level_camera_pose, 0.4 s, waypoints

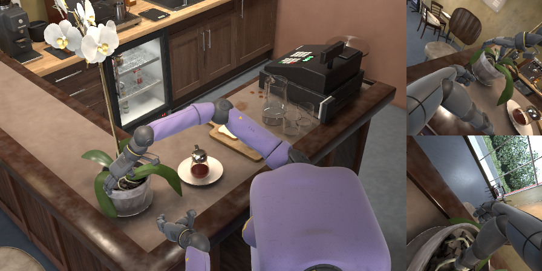R -310 1079 1206, -20 94 26, -74 3 -67, 83, tips 17 -11 104, 26 92 107, 7 92 107. L -106 1094 1053, 18 33 93, 95 -29 -8, 83, tips 17 11 104, 26 -92 106, 7 -92 106. Camera 1237, -1 59 81, 100 2 0
R422770551480594526426503433083t500500500i500500500m500500500 L473774513518533593595471492083t500500500i500500500m500500500

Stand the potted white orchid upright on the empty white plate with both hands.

R424773549480594526426503433076t500505502i500495500m500495500 L473774513518533593595471492082
